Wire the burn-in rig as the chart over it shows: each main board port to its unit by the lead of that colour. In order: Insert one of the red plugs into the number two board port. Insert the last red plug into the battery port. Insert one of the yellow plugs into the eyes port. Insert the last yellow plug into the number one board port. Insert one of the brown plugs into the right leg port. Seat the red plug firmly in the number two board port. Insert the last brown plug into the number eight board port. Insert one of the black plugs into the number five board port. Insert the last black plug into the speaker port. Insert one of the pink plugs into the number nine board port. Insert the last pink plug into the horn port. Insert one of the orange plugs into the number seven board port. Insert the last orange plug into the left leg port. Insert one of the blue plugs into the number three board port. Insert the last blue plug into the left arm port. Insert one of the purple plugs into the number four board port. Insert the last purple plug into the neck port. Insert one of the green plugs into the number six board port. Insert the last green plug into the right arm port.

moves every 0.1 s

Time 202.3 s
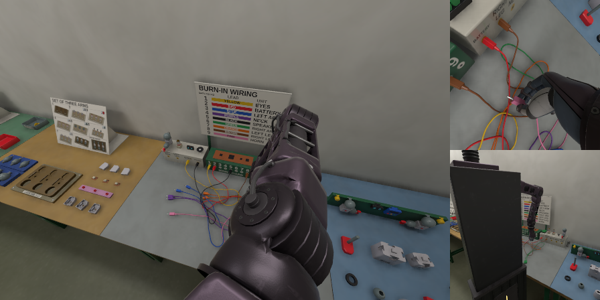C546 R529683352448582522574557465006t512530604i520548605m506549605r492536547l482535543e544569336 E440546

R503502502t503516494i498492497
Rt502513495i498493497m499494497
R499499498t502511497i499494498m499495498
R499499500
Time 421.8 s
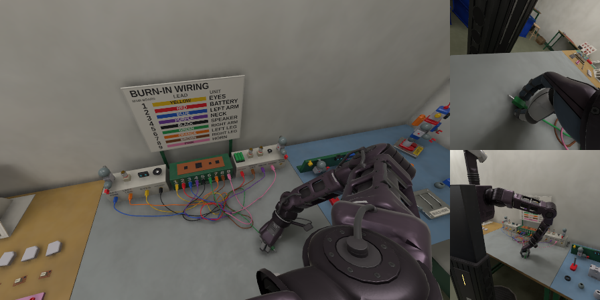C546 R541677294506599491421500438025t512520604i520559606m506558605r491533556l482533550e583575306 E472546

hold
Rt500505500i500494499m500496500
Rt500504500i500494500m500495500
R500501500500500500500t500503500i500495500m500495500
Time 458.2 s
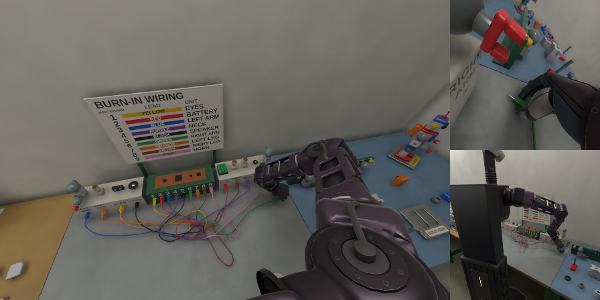C546 R560677346501600510599500486015t513526605i520553606m505554605r492534556l482533551e565580317 E472546

Rt500504500i500494500m500496500
Rt500505500i500494500m500496501
Rt499500500i500498500m500496501
Rm500495500
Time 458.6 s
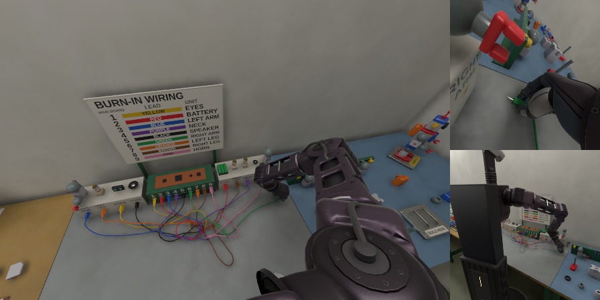C546 R560677346501600510599500486010t512527605i520549606m506550606r492534556l482533551e565580317 E472546

Rt501505498i499496498m500498499
Rt502513496i499493498m499497498r500500498l501500498
Rt502520493i498491497m499495497
Rt502521493i498489497m499493497r500500497l501500498
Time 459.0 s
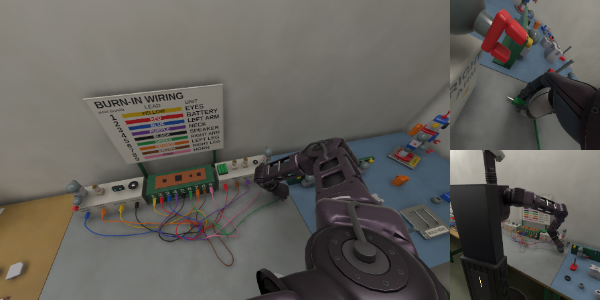C546 R560677346501600510599500486007t512530604i520548606m505549605r492534554l482533549e565580317 E472546

R499500499t503519493i498489496l501500498
Ri498488495m500492497r500500498
Rr500500498l500500498
Rt502515495i497490496m500494498r500500498l500500498
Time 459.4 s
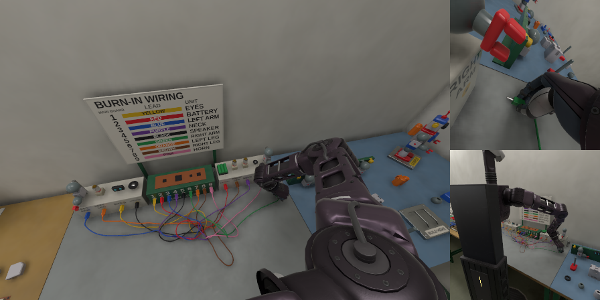C546 R559677346501600510599500486006t512530604i521547606m505549605r492533551l483533546e565580317 E472546

Rt503517494i497489496m500493497r500500498l500500498
Rt503518493r500500498l500500498
R500495500500499501500i497488495r500500498
R499490500500499504500r500501498l500501499
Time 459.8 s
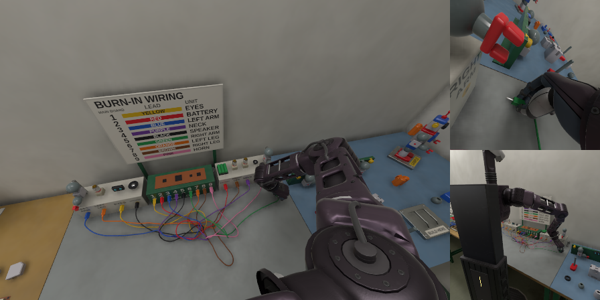C546 R559676346500600510599501487006t512530604i521547606m505549605r492533549l482533544e565580317 E472546

R500485501499498510500t503516495i497490496m499494498l500501499
R500484501498497515500t503513496i498491497m500496498
R500486501498496517500m500495498r499501499l500501499
R499489502498495518500
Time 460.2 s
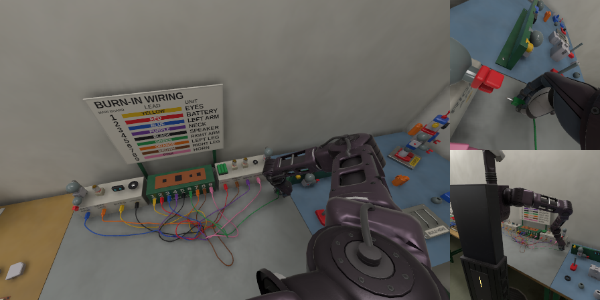C546 R559670347481598507598520491007t512529605i521547606m505549605r492535548l482534543e574574314 E472546

R499491503497495518500i497491496
R499492504497495518500t503514495i497490496r500501499
R498493504497495518500i497491496
R498494504497495518500
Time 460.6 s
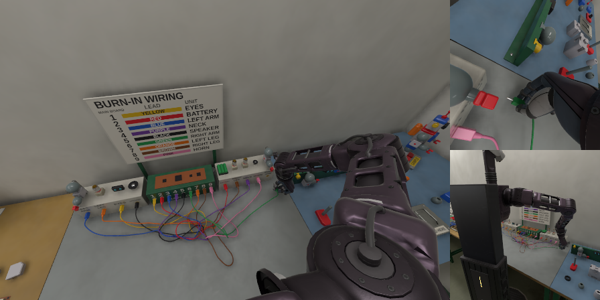C546 R557668348457590501590543496007t512529605i520547606m505549605r492536547l482535543e581570309 E472546

R498495506497495518500r500501500
R498495507497495518500
R497496509498495518500
R496496510498495518500
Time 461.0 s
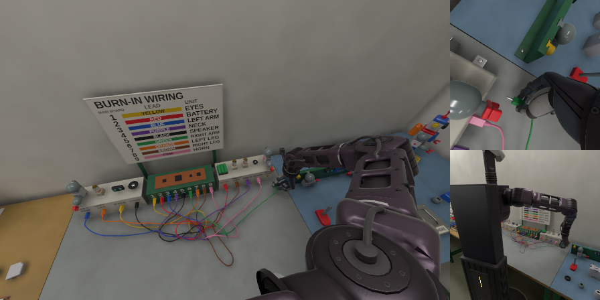C546 R556666351437577495577563500007t512529605i520548606m505549605r492536547l482535543e583569307 E472546

R495497511498496515500
R495497511499497511500t503513496
R496498507500498506500
hold
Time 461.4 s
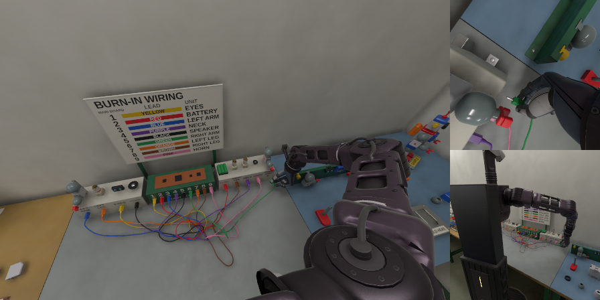C546 R554665354428568492569573501007t512529605i520548606m505549605r492536547l482535543e582572308 E472546

hold
hold
R499503502497502500500
R498506505495504499500
R497507505494505499500
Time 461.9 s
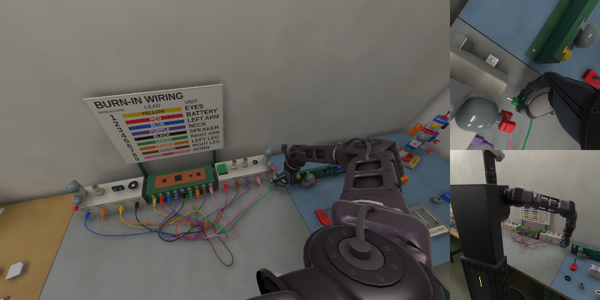C546 R554665355427568491568573499007t512529605i520547606m505549605r492536547l482535543e580574309 E472546

R497506504495504499500
R498503503
R498501504
R499499504
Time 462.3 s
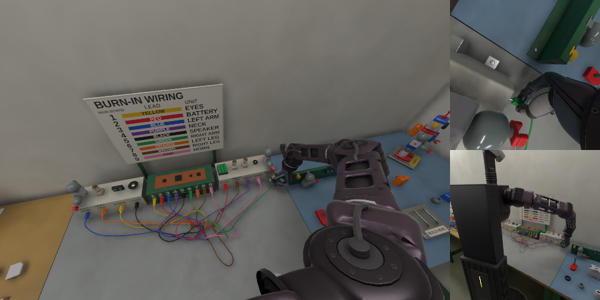C546 R554667358427568491569572492007t512529605i520547606m505549605r492536547l482535543e576576311 E472546

R498499505
R498499504
R498499504
R498499503
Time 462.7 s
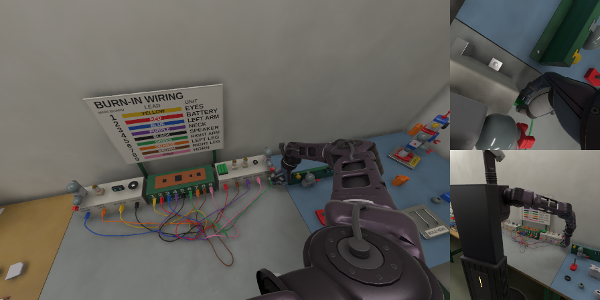C546 R553667359427568490569572492007t512529605i520547606m505549605r492536547l482535543e575577312 E472546

R497499504t503515495
Rt504516494i498489496m500494497
Rt504518493
Rt505518493i497488495m499492496
